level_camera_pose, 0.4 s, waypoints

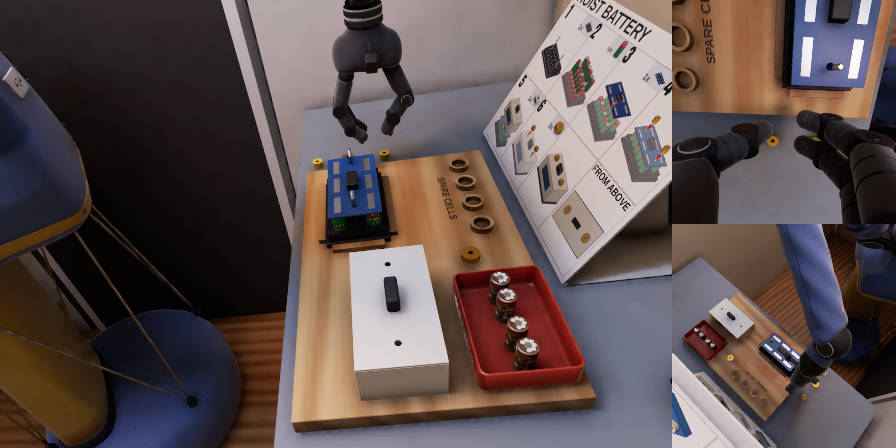R 9 406 745, -1 100 -1, -100 -1 1, 24, tips 0 -24 176, 15 23 178, -15 22 178. Base. Camera 515, -9 64 76, 99 15 0
R502602436499600499400499501024t500500500i500500500m500500500 B500500500

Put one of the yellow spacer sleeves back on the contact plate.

R507616451500600500400500502024m500501500
